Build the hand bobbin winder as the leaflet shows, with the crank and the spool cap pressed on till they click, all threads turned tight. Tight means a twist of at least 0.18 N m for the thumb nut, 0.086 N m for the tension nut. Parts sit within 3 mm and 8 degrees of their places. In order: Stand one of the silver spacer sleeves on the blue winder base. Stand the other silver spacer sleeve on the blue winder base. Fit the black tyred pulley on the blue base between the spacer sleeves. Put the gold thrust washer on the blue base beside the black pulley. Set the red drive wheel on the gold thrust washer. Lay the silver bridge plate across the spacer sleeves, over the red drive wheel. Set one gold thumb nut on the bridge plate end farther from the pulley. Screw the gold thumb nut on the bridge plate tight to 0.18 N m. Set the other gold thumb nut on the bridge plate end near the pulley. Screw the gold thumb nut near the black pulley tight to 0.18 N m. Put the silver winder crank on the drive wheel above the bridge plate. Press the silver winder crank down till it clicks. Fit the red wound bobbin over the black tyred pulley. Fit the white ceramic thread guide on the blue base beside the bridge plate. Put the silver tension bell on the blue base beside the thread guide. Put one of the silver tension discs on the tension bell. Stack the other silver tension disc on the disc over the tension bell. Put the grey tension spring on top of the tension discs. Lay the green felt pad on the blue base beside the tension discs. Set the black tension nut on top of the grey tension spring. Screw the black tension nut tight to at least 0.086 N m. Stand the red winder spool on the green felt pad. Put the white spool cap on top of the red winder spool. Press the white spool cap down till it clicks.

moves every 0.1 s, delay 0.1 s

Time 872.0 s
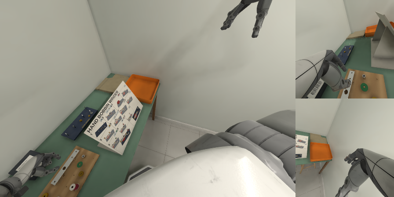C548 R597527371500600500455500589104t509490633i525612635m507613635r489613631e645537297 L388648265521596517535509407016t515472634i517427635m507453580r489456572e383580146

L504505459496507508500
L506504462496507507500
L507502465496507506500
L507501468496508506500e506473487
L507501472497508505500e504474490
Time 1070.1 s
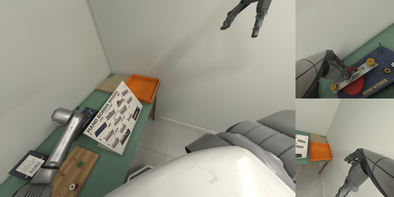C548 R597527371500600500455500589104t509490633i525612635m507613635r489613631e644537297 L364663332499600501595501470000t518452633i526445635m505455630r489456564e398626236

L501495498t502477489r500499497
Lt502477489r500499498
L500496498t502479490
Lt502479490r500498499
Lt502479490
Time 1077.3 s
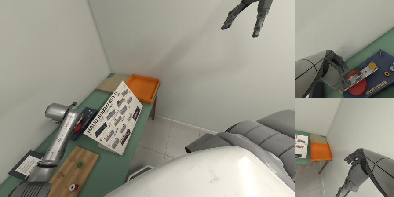C548 R597527371500600500455500589104t509490633i525612635m507613635r489613631e645537296 L366653331500600500595500470031t515473634i526426635m507426635r489456571e397625237

Lt499504501i499494502m500504498
Lt498515502i497482503m499518485
Lt495527501i493470501m499524467
Lt495530498i494471498m500520456
Lt497522497i494481496m501509464
Li496491497m501503483
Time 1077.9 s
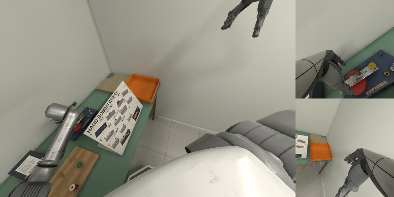C548 R597527371500600500455500589104t509490633i525612635m507613635r489613631e645537296 L366653331500600500595500470059t510499636i520396637m506451601r489456571e397625237

Lm500501493
Lm500500496
L499499497t501496501i500502501
L500497488500499500500t501492501i500505501
L500495476500498500500t502489501i500508501e496503482
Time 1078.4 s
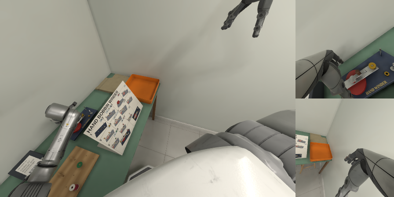C548 R597527371500600500455500589104t509490633i525612635m507613635r489613631e645537296 L366653331500600500595500470072t509509633i516388634m506453580r489456571e397625237

L500495463500497500500t502489500i500510500
L500497453500497500500t502490500i500510500
L500498448500496500500t502490500i500510500
L500498447500496500500t502490500i500510500e502507457
L500498447499495499500t502489500i500510500e502504457
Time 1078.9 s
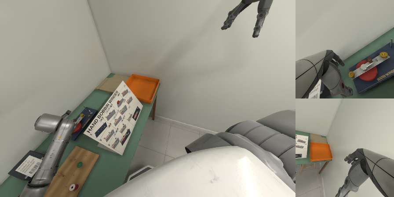C548 R597527370500600500455500589104t509490633i525612635m507613635r489613631e645537296 L366652311499600501597501475048t512492634i516403635m507453580r489456571e397629220

L501498447499495499500t502490500i500511500e505503458
L500498446499495500500t502491500i500511500e507503457
L500498446499495500500t501492500i500511500e508501456
L500498446499494500500t501494500i500505500e509499456
L501499447499494500500t500500501i500505500e511497456
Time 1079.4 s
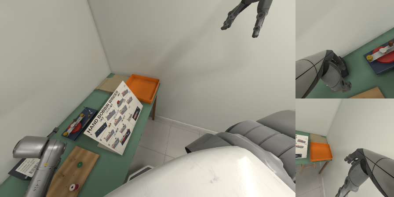C548 R597527371500600500455500589104t509490633i525612635m507613635r489613631e645537296 L367650283500600501599501484024t514477634i516420635m507453580r489456571e400631196

L501503447499494499500t500499500e514496454
L500506447500494499500t500497499i500505499e517494453
L500508447500494500500t501484496i501515496m500500498r500500497e520492452
L500510448499494500500t500498500i500502500m500500501r500501500e522489453
L501511448499495500500t500492499i501507499m500500499r500500498e524486454
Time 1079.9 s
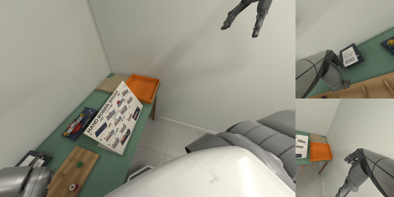C548 R597527371500600500455500589104t509490633i525612635m507613635r489613631e645537297 L368652255500600501600500494013t515470633i517429634m507453579r489456571e409628170

L501511448499495500500t499507502i499492502m500500501r500500502e526484454
L501511448500495500500r500500501e527482456
L500511448500495500500e529479458
L500511448500495501500e530477460
L501511449500495501500e531475463
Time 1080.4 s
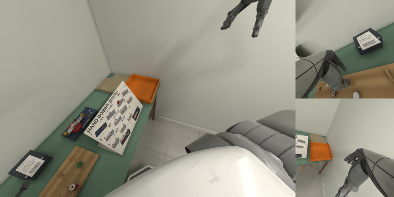C548 R597527371500600500455500589104t509490633i525612635m507613635r489613631e645537297 L368658228501600500600499504016t515472634i517426635m507453580r489457571e424618146

L501511451500496500500
L500510455500497500500
L500512466
L500514479500498501500
L500514491
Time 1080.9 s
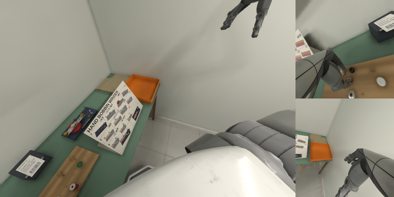C548 R597527371500600500455500589104t509490633i525612635m507613635r489613631e645537297 L369665203500600501599500510017t515473634i516425635m507453580r489457571e440606130

L500512497e502501501
L499507500e498500501
Le499500501
hold
L500500499
